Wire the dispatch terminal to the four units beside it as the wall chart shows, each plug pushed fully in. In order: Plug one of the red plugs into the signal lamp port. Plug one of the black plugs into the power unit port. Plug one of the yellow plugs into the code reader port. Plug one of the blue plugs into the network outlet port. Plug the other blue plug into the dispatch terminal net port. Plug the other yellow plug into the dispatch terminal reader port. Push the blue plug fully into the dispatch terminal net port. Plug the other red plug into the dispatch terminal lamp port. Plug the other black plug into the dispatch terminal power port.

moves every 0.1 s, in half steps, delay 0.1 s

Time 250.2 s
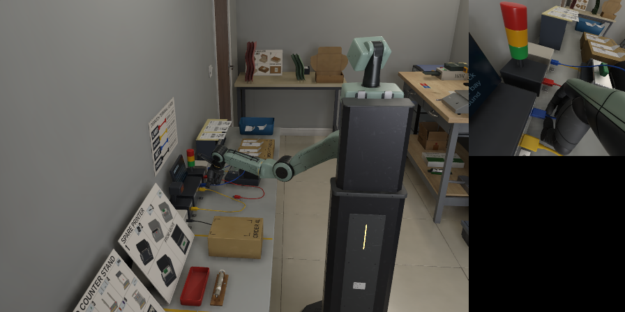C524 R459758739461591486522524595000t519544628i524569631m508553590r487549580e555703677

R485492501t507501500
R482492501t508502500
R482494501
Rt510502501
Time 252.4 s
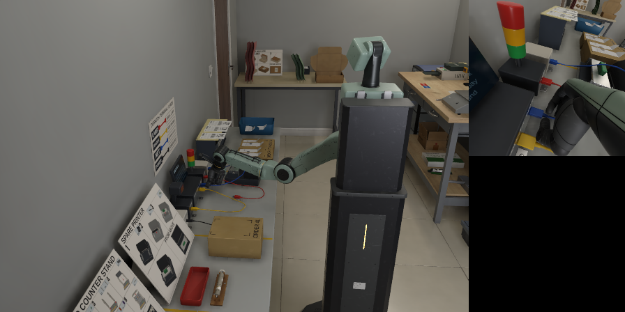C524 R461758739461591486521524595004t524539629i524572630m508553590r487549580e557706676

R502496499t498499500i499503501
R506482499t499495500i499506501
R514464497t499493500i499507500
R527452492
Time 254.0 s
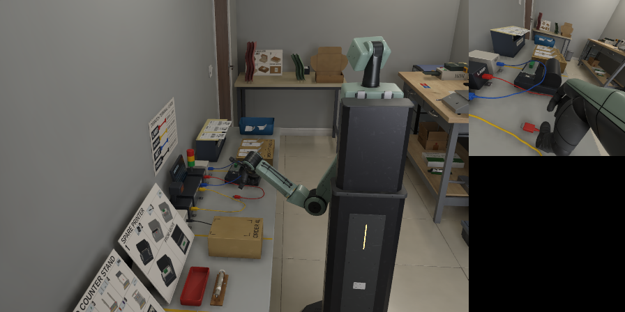C524 R509747717467593515544501590014t522533629i523580630m508553590r487549580e590736652

R509510495
hold
hold
hold
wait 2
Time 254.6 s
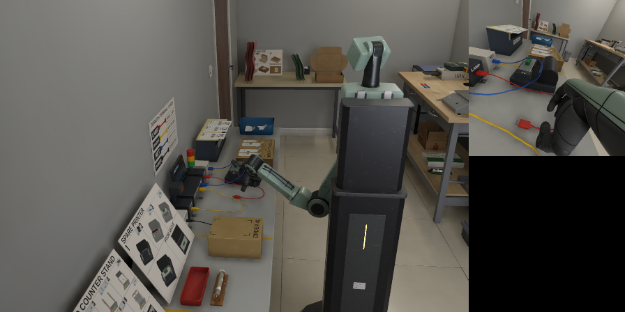C524 R510748716468593516545501589014t522533629i523580630m508553590r487549580e591736652

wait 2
R487516505500498500500
R471534509502496499500
R462546514503496501500
R462550514501494502500
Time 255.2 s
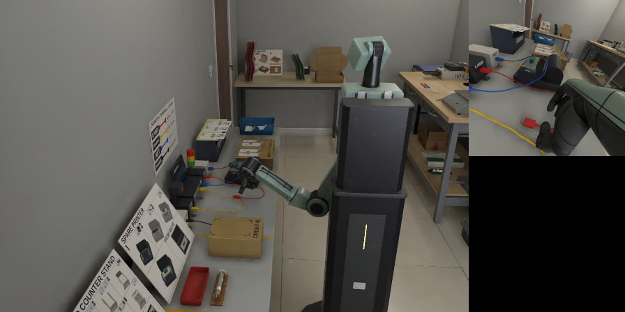C524 R505755718468593516543500590014t522533629i523580630m508553590r487549580e589736652

R471542509
R482532505
R489528504
R491524505
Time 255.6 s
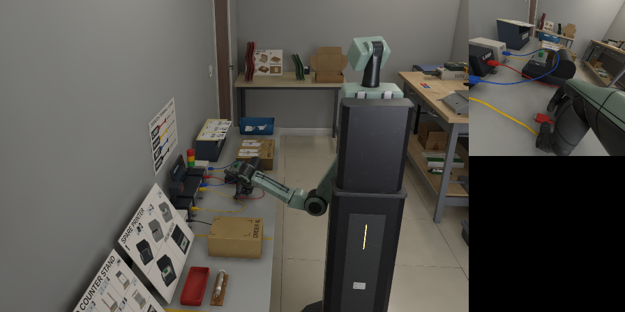C524 R500763719467593515541500591014t522533629i523580630m508553590r487549580e588735653

R495514503
hold
hold
hold
hold
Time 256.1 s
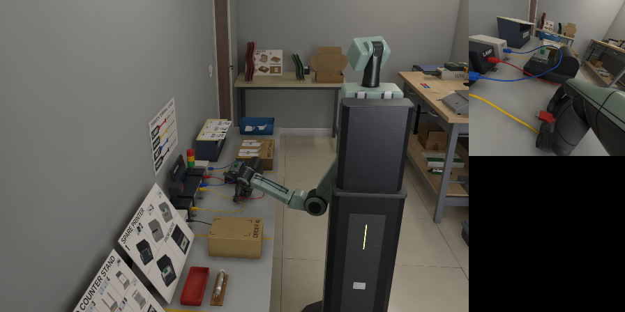C524 R499765720467593515541500591014t522533629i523580630m508553590r487549580e588735653

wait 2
Rt500503500i500497500
Rt500505500i500495500
hold
Ri500495500
Ri501495500
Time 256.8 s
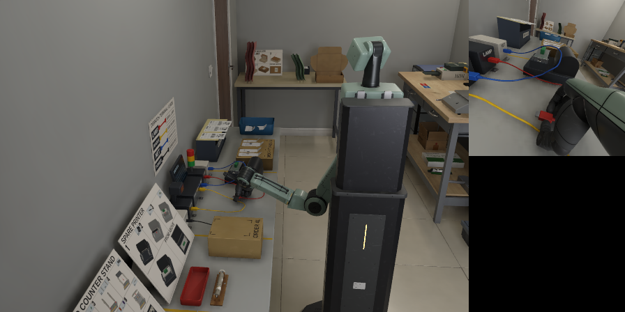C524 R499765720467593515541500591008t522537629i524575631m508553590r487549580e588735653

Rt500501500i501495500
Rt500499500i500499500
Rt501506497i501492496m500500498r500500498
Rt502515493i503485492m500499496r500500496
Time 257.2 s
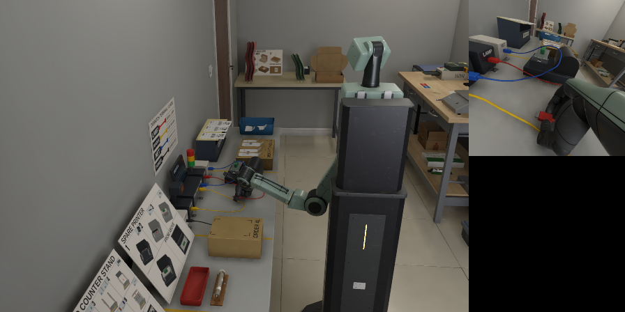C524 R499765720467593515541500591006t522537629i524572631m508553590r487549580e588735653

Rt502522489i504480488
Ri504480488m500500496r500500496
Rm500500496r500500497
Rm500500496r500500497
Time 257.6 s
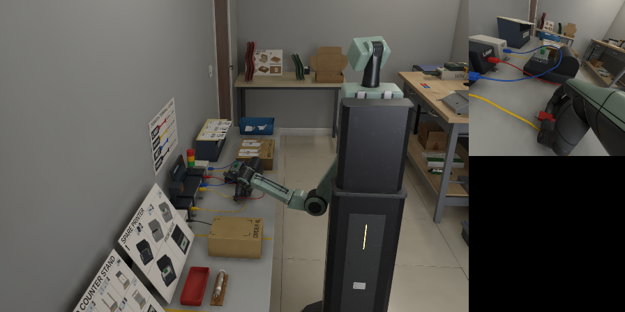C524 R499765720467593515541500591003t522539628i525571631m508552585r487549575e588735653

Rt503521489i504479487m500500496r500501497
Rm500500496r500501497
R500490500
R497472499500498500500t503522489m500500496r500501497
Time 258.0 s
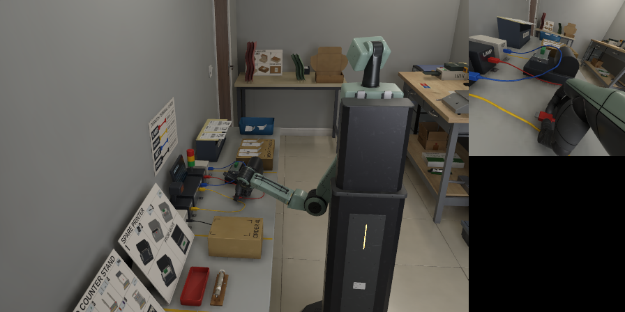C524 R499765720467593515541500591003t522539628i524571631m508552580r487550571e588735653

R486456496500496500500
R467450490502492499500
R446448484504488498500m500502499r500501498
R428450480504486498500
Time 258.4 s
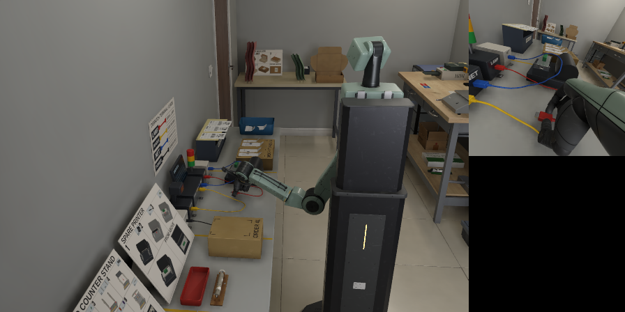C524 R494755718466593514537499593003t522539629i524571631m508552577r487550569e581732654

R422456479503484501500
R425464479503484501500
R440472482503486501500
R457478487503490501500
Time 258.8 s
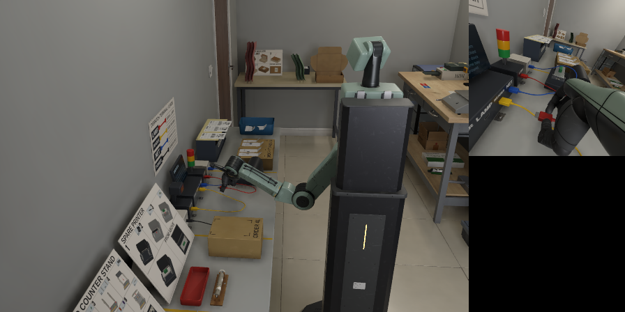C524 R478746714466593513526496597004t522539629i524571631m508554576r487551567e570725654

R476488493501494502500
R492494498
R500498500500498500500
hold
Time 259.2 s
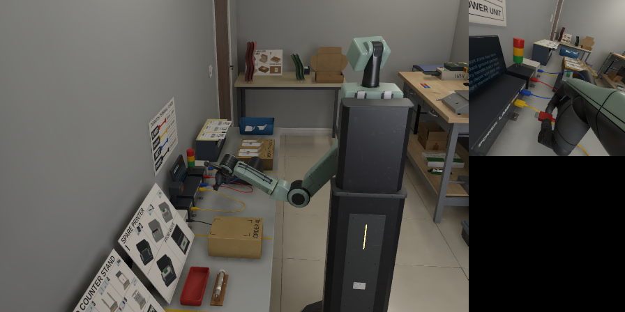C524 R473744713465593512522496597004t522539629i524571631m508554576r487551567e569724654

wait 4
R500500500
hold
hold
R481510503
R460522506502502499500
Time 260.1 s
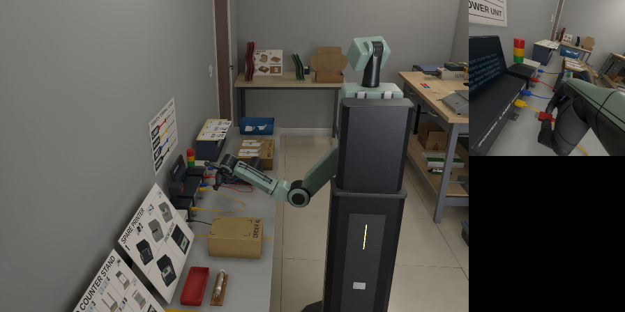C524 R473744713465593512522495598004t522539629i524571631m508554576r487551567e568723655

R447530506504504500500
R442534507504504500500
R447532506
R457528505503502501500
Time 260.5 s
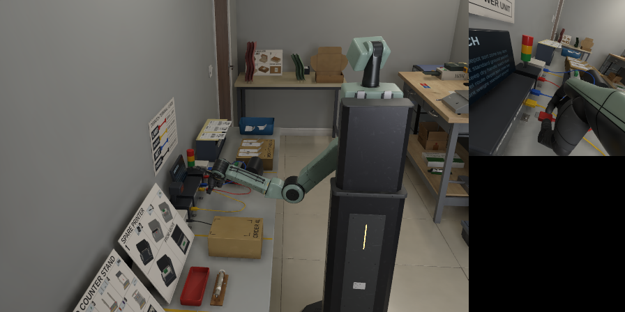C524 R463750714466593515524493597004t522539629i524571631m508554576r487551567e561718655

R472526504
R485520501
R496512500
hold
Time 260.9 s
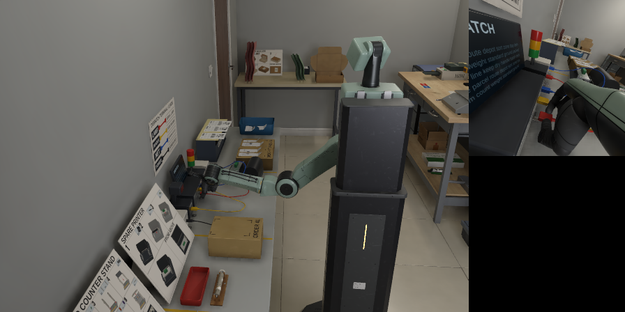C524 R456756715466593516525492597004t522539629i524571631m508554576r487551567e555712656

hold
hold
hold
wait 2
R497500499
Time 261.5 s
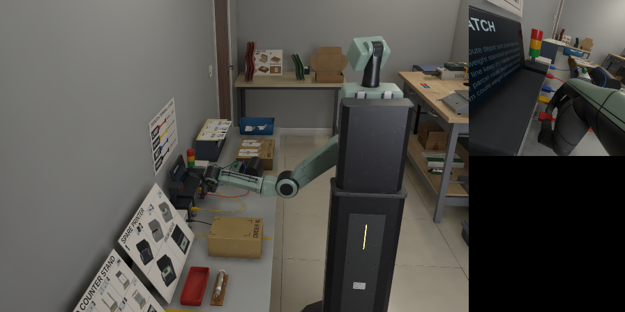C524 R456757715466593516525492597004t522539629i524571631m508554576r487551567e555713656

R496500500502500499500
R494498501
R494500501
R496500500
